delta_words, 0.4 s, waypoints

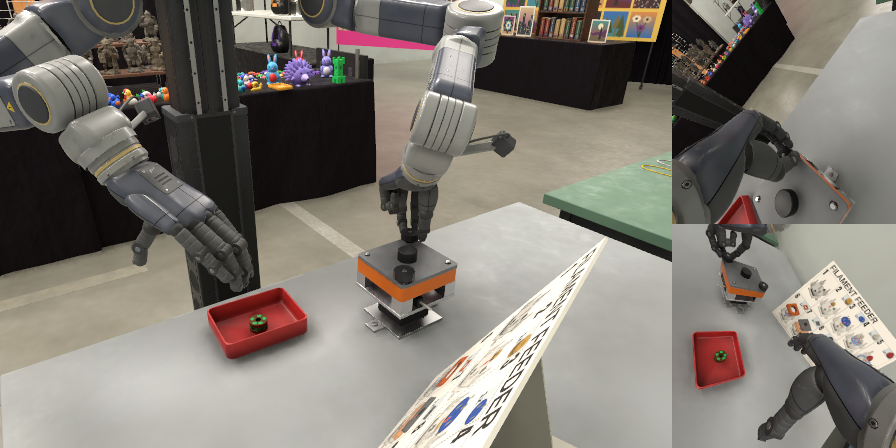R -175 304 502, 0 100 0, 97 0 -24, 96, tips 16 -24 117, 21 117 118, 4 118 119, -12 118 115, -28 115 95. L 125 351 697, 0 100 1, 17 1 -99, 10, tips 27 -36 122, 24 -58 124, 5 -64 126, -10 -43 56, -22 -42 51. Base. Camera 472, 0 44 90, 100 0 0

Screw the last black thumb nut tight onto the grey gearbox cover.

R right 0 tipaway 0t500499499i500501499m500500500r500500500l500500500 L left 4 up 2 near 2 ccw 4 open 28t487517502i500485501m501491499r500502507l501502505 B500500500
